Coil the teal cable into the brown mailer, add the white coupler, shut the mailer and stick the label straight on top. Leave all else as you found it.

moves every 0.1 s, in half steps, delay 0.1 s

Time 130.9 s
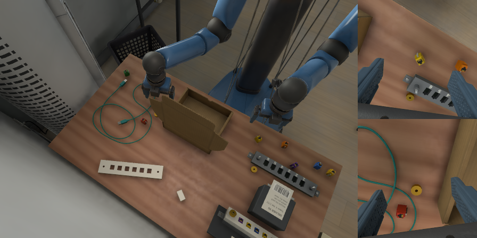C566 R477718365500600500598500479094e536676417 L580708334500600500598500479094e635672387

hold
B500498495
B500493483
B500486467
B501480453
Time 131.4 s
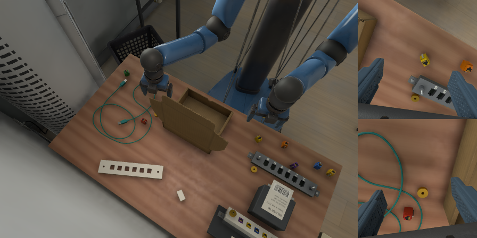C566 R472717373499600500596501474094e532676422 L572708336499600500596501474094e629672386

B501475442
B500472435
B499471432
B500473434
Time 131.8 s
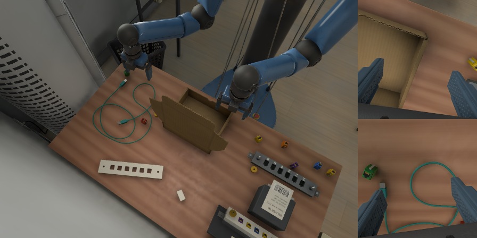C566 R448718405500600500590500456094e518676441 L539708349500600500590500456094e606672387

B500476440
B500480450
B500485463
B500491478
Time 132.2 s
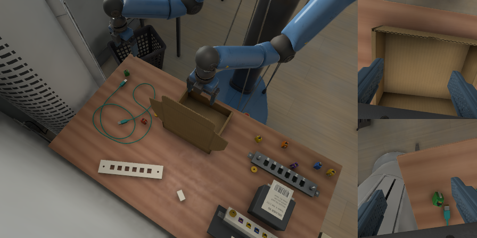C566 R435718434500600500582500442094e509676458 L516708365500600500582500442094e588672392

hold
hold
hold
hold
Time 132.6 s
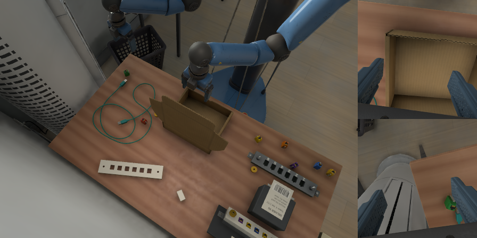C566 R435718436500600500581500441094e509676460 L515708366500600500581500441094e587672392

hold
hold
R497506459497510503490 L532508483512496522460
R495510414496518504500 L569514463528492544460
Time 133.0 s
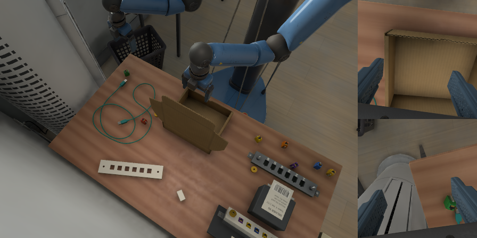C566 R434719433499600499579500439094e509676459 L517709365494600504581507442094e592674392

R497508397495520506500 L587514455534490552460
R497506397495522506500 L586510456534488555500
R490510401493522505500 L582508458532488554460
R480514406493520505500 L576508461531490552460
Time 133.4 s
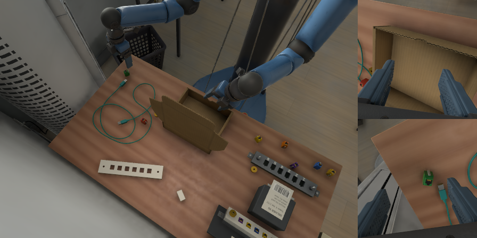C566 R433721410495600496568501427084e504673451 L536711355454585526573553457054e616680397

R472514409495522506500 L569510463528490550460
R469514409493524507500 L561514466525490544460
R465512408493524507500 L539526478517494526500
R462512411496524507500 L515538492
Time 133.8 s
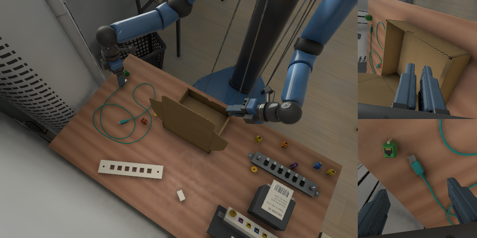C566 R426724390490599494554500416084e496667440 L549715348429560535554580473000e621680401

R462518420496524507500 L500544500
R466528436495520506500 L494544503
R478536461496512504500 L496526504
R489544482499504501500
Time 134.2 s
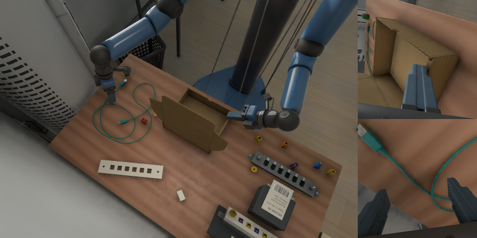C566 R419730375485599493541500409084e488657429 L548722348428560536554580473000e621680401

R496552496 L501506501
R497550500
R500532500
R500510500
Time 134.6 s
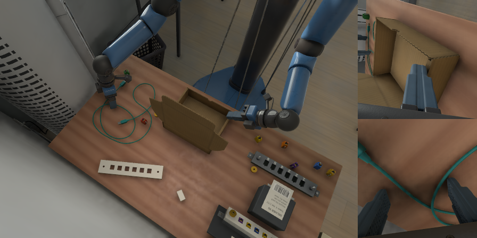C566 R419740375485599493541500409084e484651426 L548722348428560535554580473000e621680401

hold
L499506501501500499500
hold
hold
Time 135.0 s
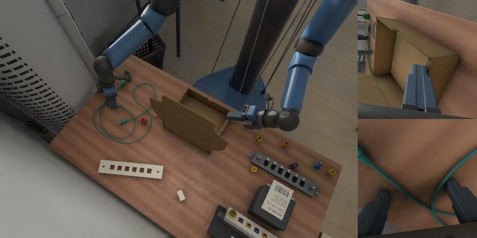C566 R419740375485599493541500409084e484651426 L548722348428559535553580473000e621680401

R500502500500500500460
R500502500500500500460
R500502500500500500460
R500502500500498500460
R499502499500498500460
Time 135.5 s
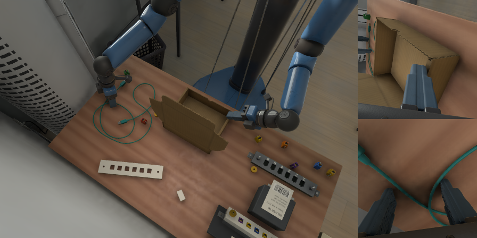C566 R419740375485599493541500409051e485652426 L548722348428559536553580473000e621680401

R499502499500500500460
R499502501500500500490
R499502501500500500490
R500504500500500500494
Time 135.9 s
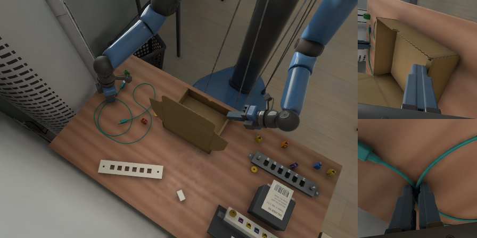C566 R419740375485599493541500409021e484652426 L548722348428559536553580473000e621680401

R499504501500500500479
hold
hold
hold
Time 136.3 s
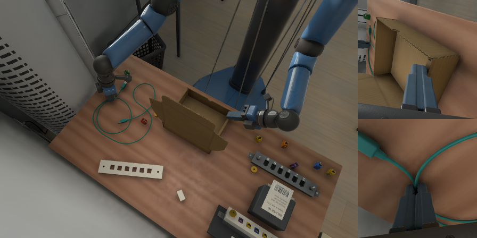C566 R418740376485599493541500409003e484652426 L548722348428560535553580473000e621680401

hold
R501498496500496500500
R501470496499478501500
R503436497497456503500
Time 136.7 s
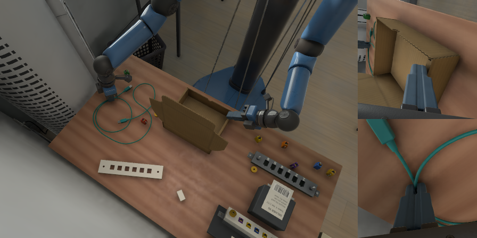C566 R419737375485598492548500412003e486654428 L548722348428560536553580473000e621680401

R507418501500446503500
R508412500506442505500
R510412498507442507500
R510412498506442508500
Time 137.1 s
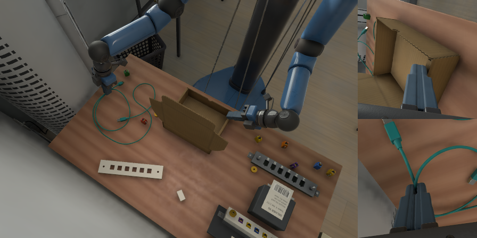C566 R420719375485598488580505440003e491660432 L548722348428560536553580473000e621680401

R511410497505442513500
R513412498502444518500
R514414499500446524500
R515418498496450529500
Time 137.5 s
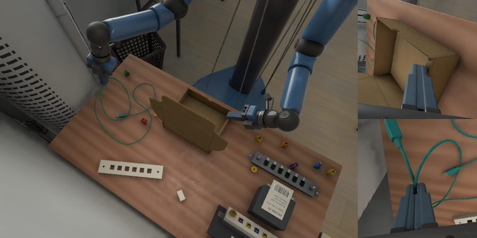C566 R423699375478596481596518478003e495664435 L548722348428560536553580473000e621680401

R514420497491452530500
R515422498486454530500
R515424498483456528500
R515424498480458525500
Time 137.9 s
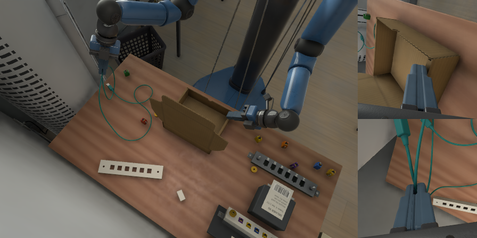C566 R427681375466586463591539509003e501669441 L548722348428559536553580473000e621680401

R517424496477458525500
R520424496476458524500
R521426498474460520500
R521426498473462518500
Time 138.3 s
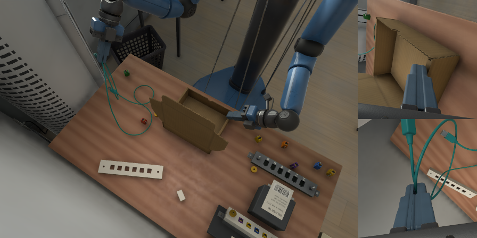C566 R431664374468571437577558527003e503671446 L548722348428560536553580473000e621680401

R522426496470462516500
R525426496469464513500
R528424496471464508500
R531424496475464504500
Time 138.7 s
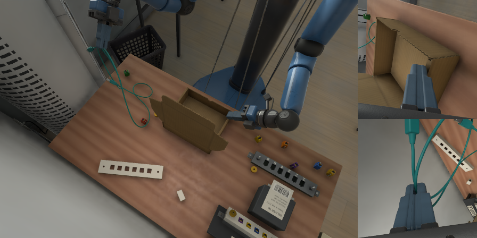C566 R437648374482552416562572532003e500671450 L548722348428560536553580473000e621680401

R537422495478464504500
R541420494478466504500
R548416495478470510500
R556416495480476517500
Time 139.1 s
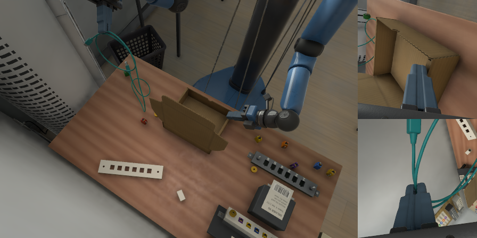C566 R446630373503537407549580533003e493668449 L548722348428560536553580473000e621680401

R563418493480480517500
R570422491478482512500
R579430491479482508500
R585438490483480504500
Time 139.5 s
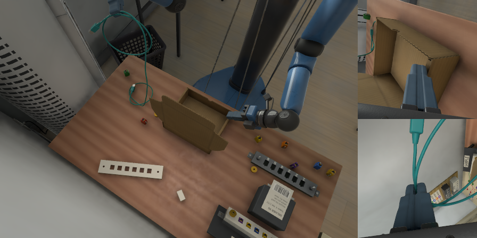C566 R462613372513523403536590526003e493667447 L548722348428560536553580473000e621680401

R590448490489480498500
R594458489493480493500
R598472487498478490500
R603484485502476486500
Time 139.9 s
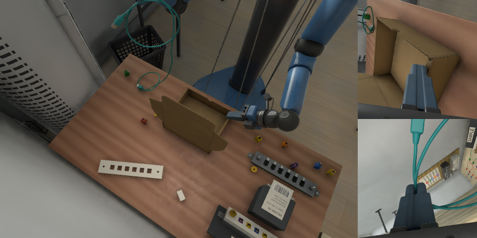C566 R483603369529516406536590526003e494666443 L548722348428560536553580473000e621680401

R603498485508476480500
R601514484512476478500
R595534481516478479500
R588550480522482479500
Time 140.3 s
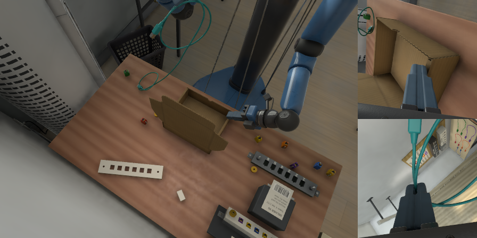C566 R505606366547518414543581540003e502669439 L548722348428560536553580473000e621680401

R576566480527486482500
R561578480531488487500
R547590481535492491500
R534598480535498494500
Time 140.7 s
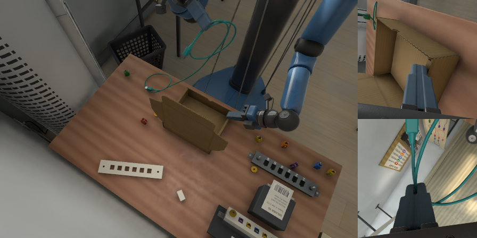C566 R520623362557531424547564561003e513673440 L548722348428560536553580473000e621680401

R523600481531510501500
R518602481526522510500
R512598484522528517500
R508596485524530522500
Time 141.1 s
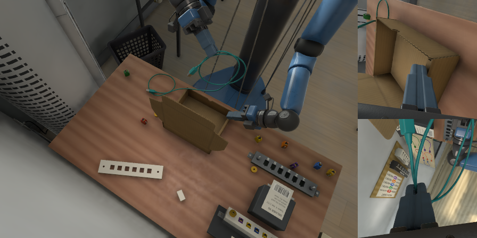C566 R524646357544549425553553566003e524677447 L548722348428560536553580473000e621680401

R502594486529532521500
R501592487533534520500
R501592490536534517500
R501592490537536512500
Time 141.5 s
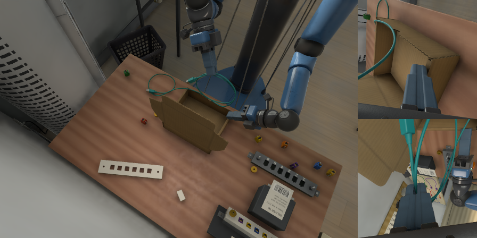C566 R525666355518572432562545564003e531678451 L548722348428560536553580473000e621680401

R502594491537538507500
R505596494537540501500
R504600496534540496500
R500602494526542489500
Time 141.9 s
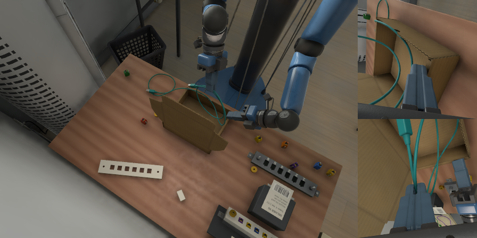C566 R526688353499588452579530553003e533678449 L548722348428560536553580473000e621680401

R484598488516544485500
R465594482506546484500
R449588475501548484500
R442584472498548485500
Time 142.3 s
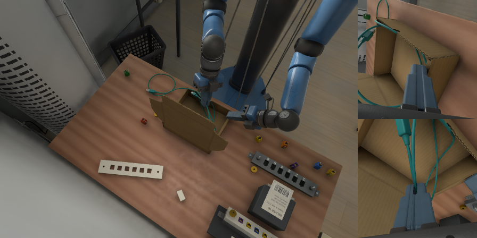C566 R520709350495592461596516524003e533678449 L548722348428560536553580473000e621680401

R442582469494548483500
R445584471494550483500
R455588478492552482500
R467592483492550482500
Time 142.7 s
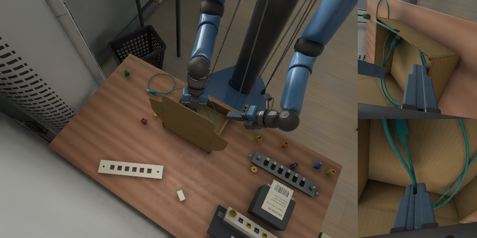C566 R508728344491591460599503486003e530677446 L548722348428560536553580473000e621680401

R481564491495532487500
R493522496497512494500
hold
hold
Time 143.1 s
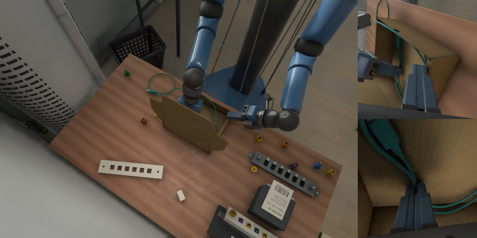C566 R506737343491591459596497471003e530677445 L548722348428560536553580473000e621680401

hold
hold
R500500497
R501500496
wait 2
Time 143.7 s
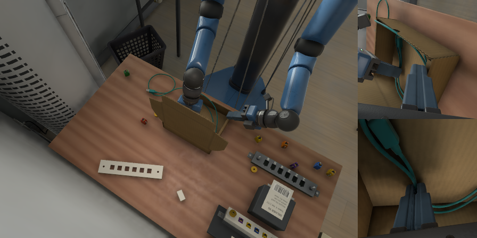C566 R506737343491591459596497472003e530677444 L548722348428560536553580473000e621680401

R500500500500500500523
hold
hold
hold
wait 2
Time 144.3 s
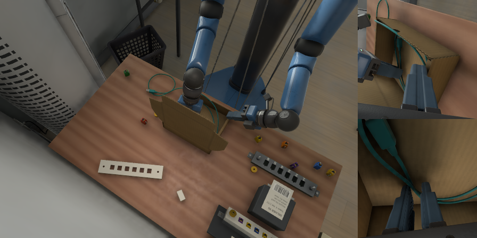C566 R506737343491591459596497472026e530677444 L548722348428560536553580473000e621680401

hold
R499472499
R499434499
R500416500
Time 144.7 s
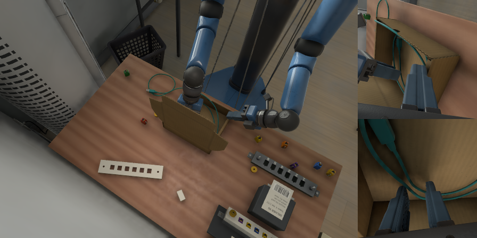C566 R506730343491590459596497472026e530677445 L548722348428560536553580473000e621680401

R499418501
R484434515506494500500
R466454534511486502500
R449476553516480504500
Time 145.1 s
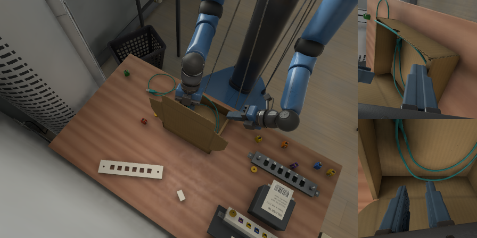C566 R502715347492592462597499476026e529677444 L548722348428559536553580473000e621680401

R435492568520474505500
R428498576523472505500
R429496578523472505500
R427488577523470505500
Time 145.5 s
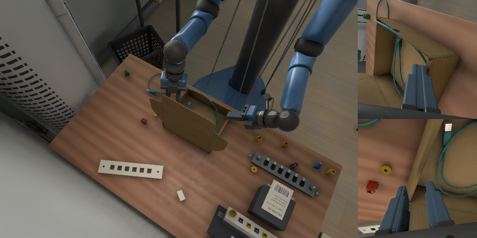C566 R488713363495597475600504497026e525677447 L548722348428560536553580473000e621680401

R427484577523470505500
R428480576522472506500
R430480574522474506500
R451486550517482505500
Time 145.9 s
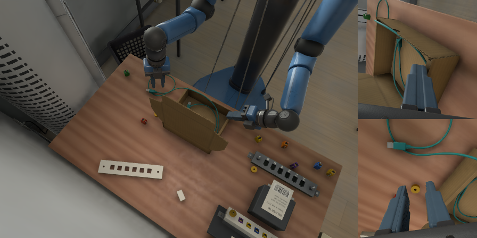C566 R472709380496599490598506520026e519676447 L548722348428560536553580473000e621680401

hold
R497500500
hold
R500502500500502500492
